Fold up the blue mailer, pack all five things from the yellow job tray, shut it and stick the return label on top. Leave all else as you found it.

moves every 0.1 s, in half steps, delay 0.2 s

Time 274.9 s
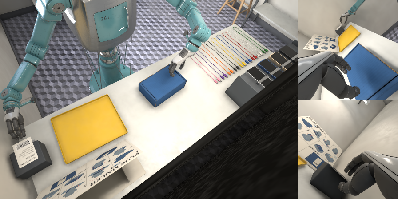C560 R367702314535553423522415452030t515524624i521569625m505569625e361683426 L547685403504600494577501564050t515486624i521421625m504420625e561648488

R509500479
hold
hold
hold
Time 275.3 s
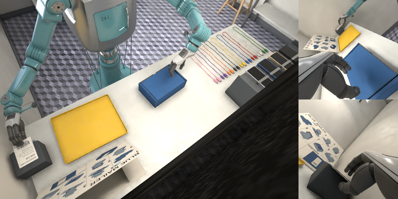C560 R370702308535553423522415452030t515524624i521569625m505569625e362682422 L547685403504600494577501564050t515486624i521421625m504420625e561648488

Rt500505500i500497500m500495500
hold
Ri500497500m500495500
Rt500504500i500497500m500495500
Ri500497500m500495500
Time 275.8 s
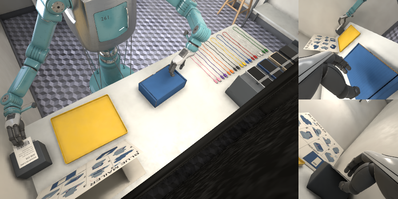C560 R369702308535553423522415452022t515528624i521566625m505564625e362682422 L547685403504600494577501564050t515486624i521421625m504420625e561648488

Rt500503500i500497500m500495500
Rt500503500i500497500m500495500
Rt500503500i500496500m500495500
Rt500504500m500495500
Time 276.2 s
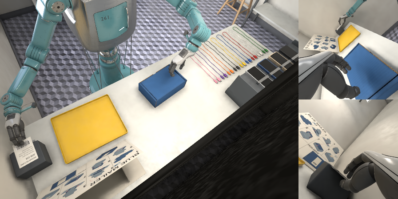C560 R369702308535553423522415452014t515532624i521563625m505558625e362682422 L547685403504600494577501564050t515486624i521421625m504420625e561648488

Rt500504500i500496500m500500499
Rt500504500i500496500m500500499
Rt500504500i500496500
Rt500504500i500496500
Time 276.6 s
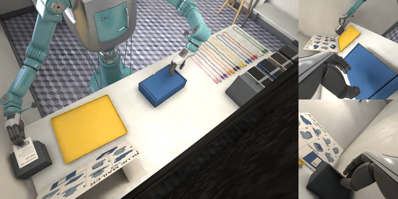C560 R369702308535553423522415452006t515536624i521558625m505556625e362682422 L547685403504600494577501564050t515486624i521421625m504420625e561648488

Rt500504500
Rt500505498i500497499m500498499
Rt502516493i500490495m500494497
Rt503525488i499483492m500491496
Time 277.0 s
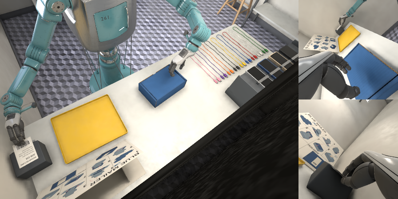C560 R369702308535553423522415452003t515539625i521556626m505556625e362682422 L547685403504600494577501564050t515486624i521421625m504420625e561648488

Rt503524488i499482492m500489495
hold
Rt503522489
hold
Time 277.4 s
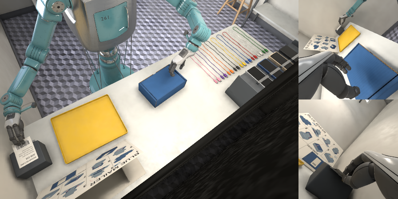C560 R369701308535552422522415452000t516543623i526553624m504556625e362682422 L547685403504600494577501564050t515486624i521421625m504420625e561648488

Ri491485492
Ri491484492 L500500500
hold
hold
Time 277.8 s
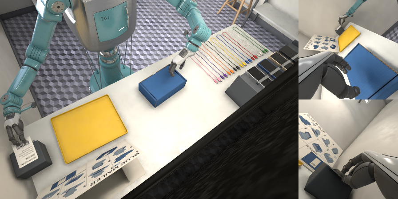C560 R370701308535552422522415453000t515543623i524553624m503555625e362683422 L547685403504600494577501564050t515486624i521421625m504420625e561648488

hold
R502500499
R505486496
R507468491503500501500t504523489i493483491
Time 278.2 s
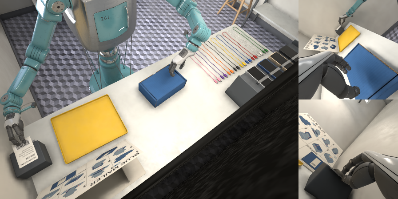C560 R369701308535552422522415453000t516542623i527552624m504555625e362682422 L547685403504600494577501564050t515486624i521421625m504420625e561649488

R506454489
R505438491e466476506
R500428496i498485492m501490494
R499422498
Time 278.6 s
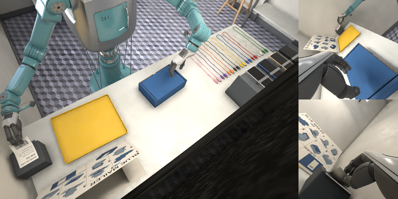C560 R371694306535553423522415451000t515543623i521552624m504554625e358680423 L547685403504600494577501564050t515486624i521421625m504420625e561648488

R500422500
R502440499
R502470499
hold
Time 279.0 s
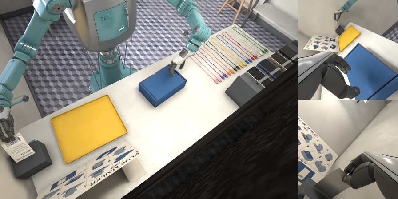C560 R371678306535554423522416451000t515543623i522552624m504554624e349673424 L547685403504600494577501564050t515486624i521421625m504420625e561648488

hold
hold
R528500516 Lt500497500i500503500m500503500
R559500532e492504534 Lt500495500i500505500m500505500
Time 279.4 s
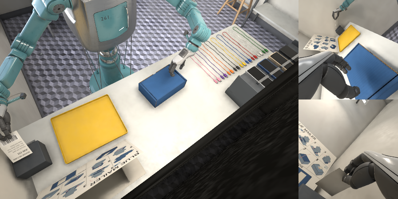C560 R371676306535553423522415451000t515543623i522552624m504554624e349672424 L547685403504600494577501564050t515486624i521421625m504420625e561648488

R585500549500498500500e490502543 Li500505500m500505500
R599500556 Lt500496500i500505500m500505500
R608500561500498500500 Lt500496500i500505500m500505500
R610502562 Li500505500m500505500
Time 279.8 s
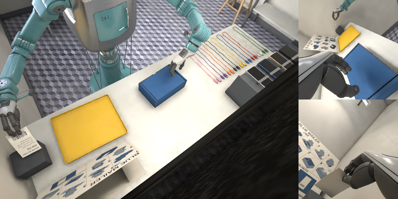C560 R384676313535553423523416452000t515543623i522552624m504554624e347673432 L547685403504600494577501564041t515481624i521425625m504426625e561648488

R610500562500496500500 Lt500497500i500505500m500505500
R610500561e499500503 Lt500497500i500505500m500505500
R610500561e508508494 Lt500496500i500505500m500505500
R610500561500498500500e514514488 Li500505500m500505500
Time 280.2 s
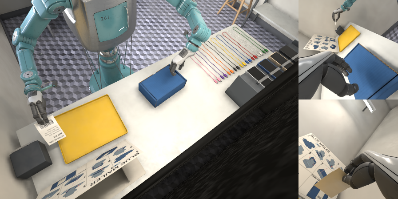C560 R407676326536554424523416452000t515543623i522552624m504554624e346672435 L547685403504600494577501564031t516478624i521432625m504432625e561648488

R610498561500496500500e523518482 Lt499496500i500505500m500505500
R610500561e535528481 Lt499496500i500505500m500505500
R610500561e549538482 Lt500496500i500505500m500505500
R610500561500496500500e559544486 Lt500496500i500505500m500505500
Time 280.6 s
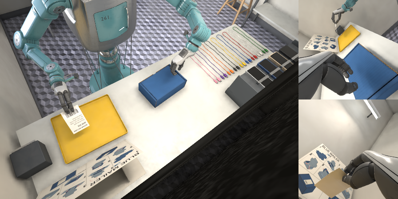C560 R430676339537554424524416452000t515543623i522552624m504554624e351677432 L547685403504600494577501564020t515474624i521438625m504438626e561648488

R610500561e570548492 Lt500496500i500505500m500506500
R610498562t506522489i497484491e582550500 Lt500496500i500505500m500506500
R610498562e593548509 Lt500496500i500506500m500506500
R610500561500496500500e598542516 Lt500495500
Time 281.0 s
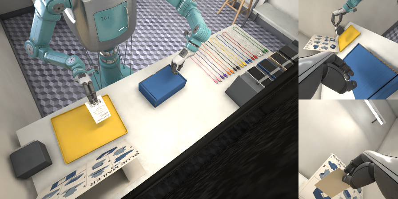C560 R453676352538553424524415452000t515543623i522552624m504554624e366687431 L547685403504600494577500564009t515469624i521444626m504445626e561648488

R608500561e598536522 Lt500495500
R608502561500496500500e597528520 Lt500495500
R610500561e589514491 Lt500495500
R610500561502496499500e584502457 L500500500t500495500
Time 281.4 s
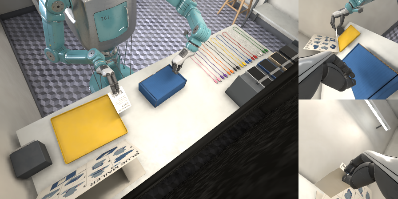C560 R476676365539553425525415453000t516543622i523552624m504554624e387695435 L547685403504600494577500564000t515463624i521449626m504450626e561648488

R610500561e584494441 Lt500498500i500501500
R610500561e593492468 Lt501492497i499506497m500502498
R610500561500498500500e600492506 Lt501485494i499512495m500505497
R608502561500496500500e598488522 Lt502480492i498514494m500506497
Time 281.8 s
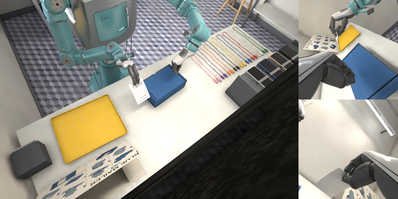C560 R499676378540553426525415453000t516543622i523552624m504554624e406694427 L547685403504600494577500564000t515460625i521448626m504450626e561648488

R599508561e588480503 Lt501489496i499508497m500503499
R585518554e576474479 Lt501499499i500502499m500499500
R550538538e543478467 Lt501500499i502502499m500499500
R516550522e511486465
